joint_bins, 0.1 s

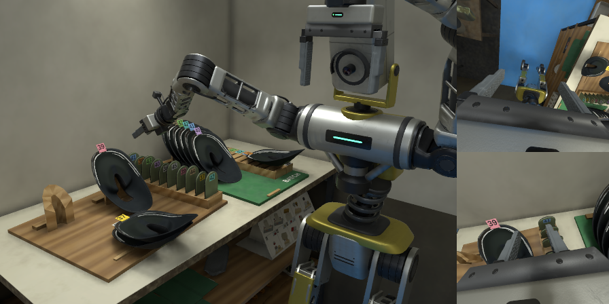R joints 124 23 98 112 138 34 -94, 153 -745 241, 7 -82 -56, -100 -8 0, 52. L joints 157 5 -131 55 158 -111 37, 395 84 531, 0 0 -100, 0 -100 0, 110. Torso joints 457. Base. Camera 1032 366 628, -74 -60 -31, -63 78 1

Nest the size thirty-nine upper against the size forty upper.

125 123 136 121 135 116 128 120 128 128 128 127 128 127 128 255 128 128 128 128
